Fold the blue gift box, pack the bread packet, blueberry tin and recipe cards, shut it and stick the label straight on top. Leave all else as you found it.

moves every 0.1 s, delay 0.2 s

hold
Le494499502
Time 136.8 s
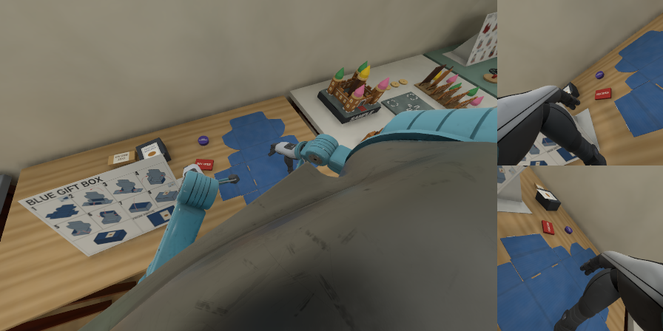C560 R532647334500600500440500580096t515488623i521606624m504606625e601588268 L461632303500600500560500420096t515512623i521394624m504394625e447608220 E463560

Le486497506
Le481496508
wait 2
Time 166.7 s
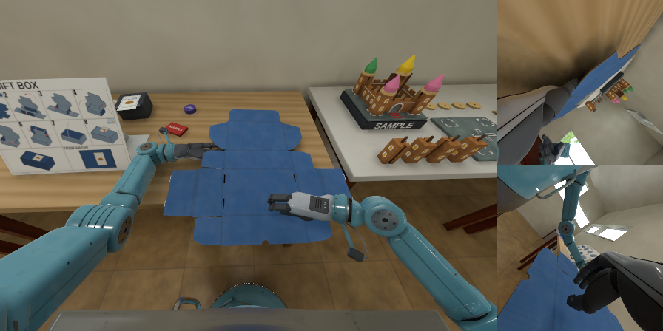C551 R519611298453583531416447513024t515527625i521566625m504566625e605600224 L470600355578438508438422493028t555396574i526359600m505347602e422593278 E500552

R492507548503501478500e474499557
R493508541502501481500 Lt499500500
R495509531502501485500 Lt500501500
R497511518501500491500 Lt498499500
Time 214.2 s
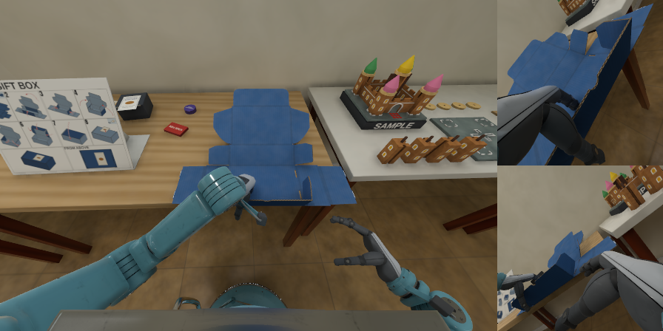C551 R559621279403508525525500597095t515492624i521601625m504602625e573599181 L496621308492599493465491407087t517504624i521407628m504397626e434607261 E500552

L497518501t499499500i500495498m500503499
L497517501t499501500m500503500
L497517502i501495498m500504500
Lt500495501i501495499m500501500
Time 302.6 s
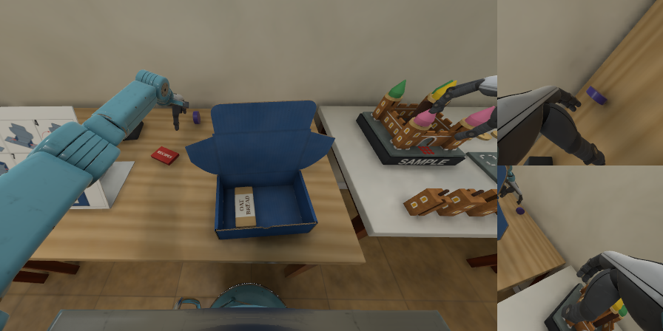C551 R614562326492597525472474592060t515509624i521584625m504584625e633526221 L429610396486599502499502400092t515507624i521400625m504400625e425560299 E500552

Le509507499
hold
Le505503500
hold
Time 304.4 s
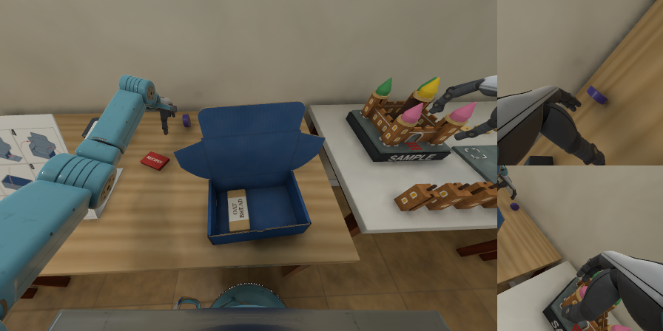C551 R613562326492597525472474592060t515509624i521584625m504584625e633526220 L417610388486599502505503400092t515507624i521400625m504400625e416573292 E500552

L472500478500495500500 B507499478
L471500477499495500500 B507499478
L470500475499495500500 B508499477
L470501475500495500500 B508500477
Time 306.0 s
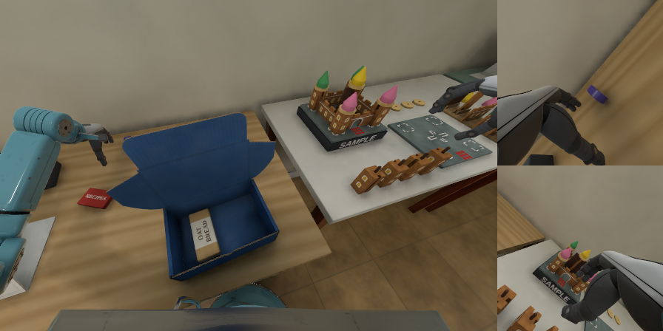C551 R613562326492596525472474592060t515509624i521584625m504584625e633526221 L374610349486599499531503405092t515507624i521400625m504400625e384583257 E500552

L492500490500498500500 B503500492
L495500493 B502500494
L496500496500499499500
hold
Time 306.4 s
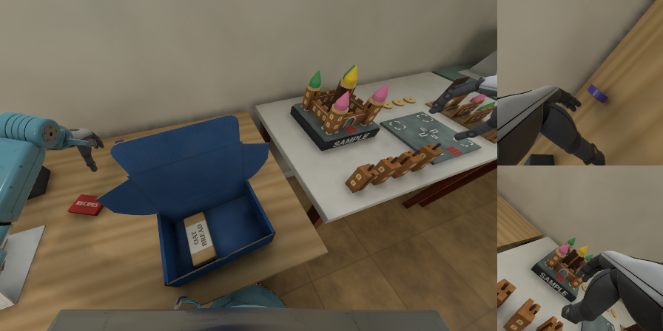C551 R613562326492596525472474592060t515509624i521584625m504584625e633526221 L370610344486599498533503406092t515507624i521400625m504400625e382583252 E500552

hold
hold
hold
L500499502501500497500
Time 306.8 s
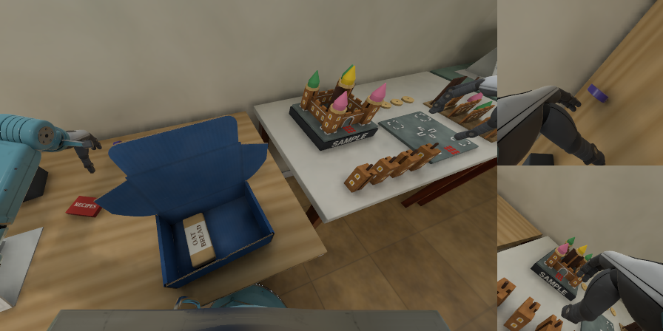C551 R614562326492597525472474592060t515509624i521584625m504584625e633526221 L369610343487599498534502406092t515507624i521400625m504400625e382583252 E500552

L500497505503499493500
L500495510506498487500
L501494513507498483500
L501494514508498481500
L501493515509498481500
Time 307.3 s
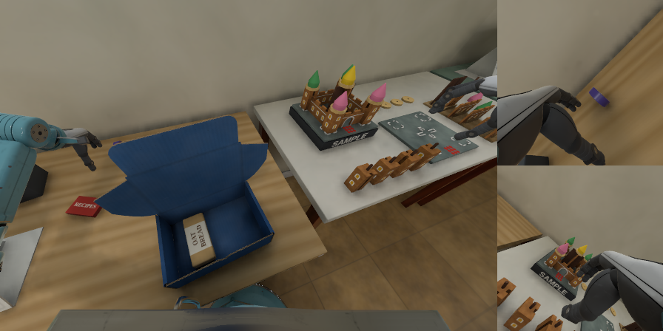C551 R614562326492597525472474592060t515509624i521584625m504584625e633526221 L370608346500600503536503407092t515507624i521400625m504400625e383583254 E500552

L500496513509498481500
L500498512508497480500
L500501511508497480500
L500503510508498481500
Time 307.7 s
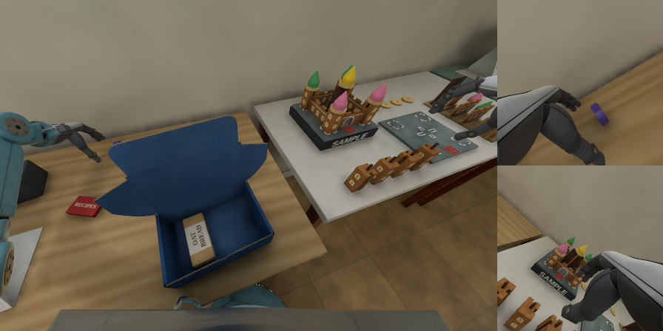C551 R614562326492597525472474592060t515509624i521584625m504584625e633526221 L371606352527595515539503408092t515507624i521400625m504400625e385584257 E500552

L499504509509498481500
L500505509509497481500
L500505510508497481500
L501504510508498482500
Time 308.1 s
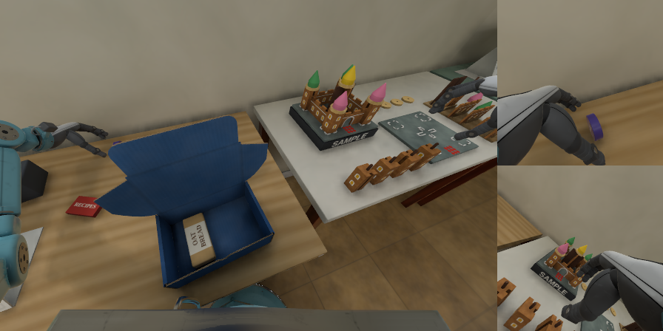C551 R614562326492597525472474592060t515509624i521584625m504584625e633526221 L372607357552581527543502410092t515507624i521400625m504400625e388586259 E500552

L500503507506498486500
L501503504504498490500
L500501502502499495500
hold
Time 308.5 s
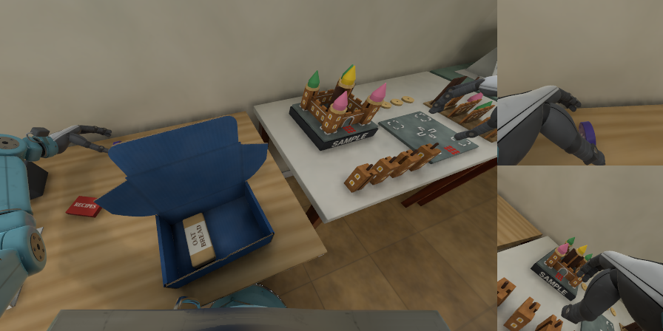C551 R614562326492597525472474592060t515509624i521584625m504584625e633526221 L373607361568564536546500411092t515507624i521400625m504400625e391586263 E500552

hold
L500500500500500500500
hold
L500502500t500497500i500503500
L501505501t500495501i500503501m500501500
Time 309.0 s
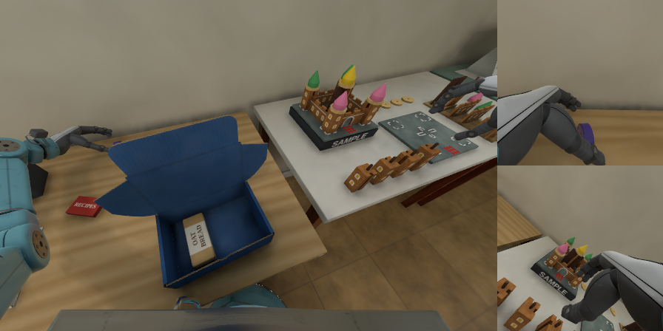C551 R614562326492597525472474592060t515509624i521584625m504584625e633526221 L373608361570562537547500412092t515507624i521400625m504400625e391586263 E500552

L502509501500501500500t500498500i500501500m500502500
L503513502t500499500m500501500
L503516502500502500500t500495501i500503500m500501500
L503516502t500496500i500503500m500504500
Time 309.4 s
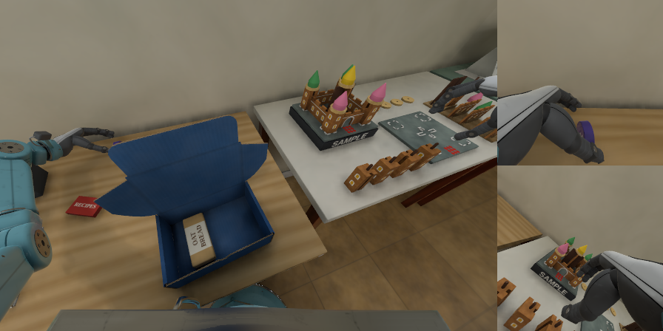C551 R614562326492597525472474592060t515509624i521584625m504584625e633526221 L374610361570561536546500411087t516504625i521402626m504401625e391586263 E500552

L503514501i500504500m500505500
L502512501m500505500
L502509501t499501500i500499500m500501500
L501507501t500496500i500502500m500501500
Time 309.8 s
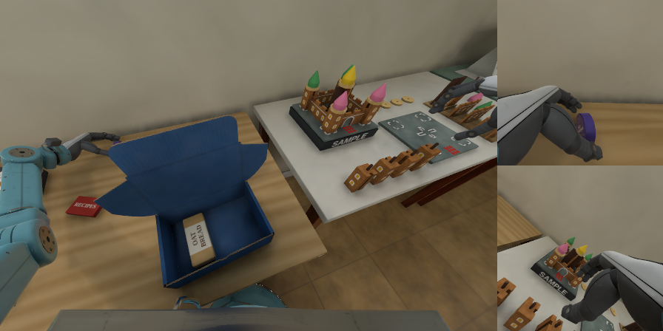C551 R614562326492597525472474592060t515509624i521584625m504584625e633526221 L375617362571561535545500410079t516499625i521406626m504406625e393586265 E500552

Lt500499500i500501500m500502500
L500501500i500500499m500501500
Lt500496500i500502500m500503500
Lt500497500i500503500m500504500
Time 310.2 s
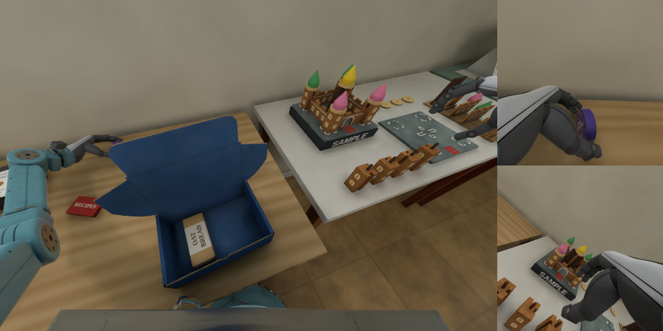C551 R614562326492597525472474592060t515509624i521584625m504584625e633526221 L375619362571561535545500410076t515498625i521407625m504407625e394586266 E500552

Lt500492500i500509500m500510500
Lt500490500i500511500m500512500
Lt500491500i500511500m500512500
Lt500491500i500511500m500506500
Lt499503500i500505500m500499500
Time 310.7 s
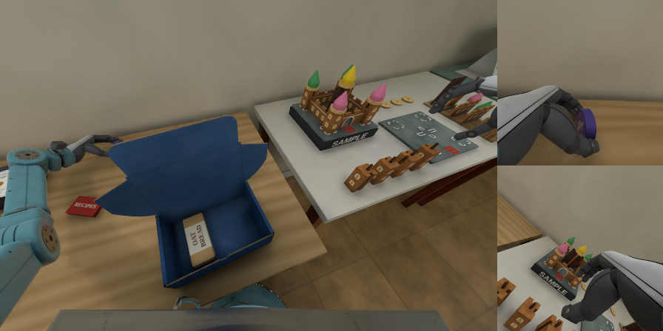C551 R614562326492597525472474592060t515509624i521584625m504584625e633526221 L375619362571561535545500410057t516489625i521416626m504418625e394586266 E500552

Lt500499499i500500499m500501499
Lt500493499i500502499m500502499
Lt501489499i500503499m500504499
Lt501491500i500504500m500503500
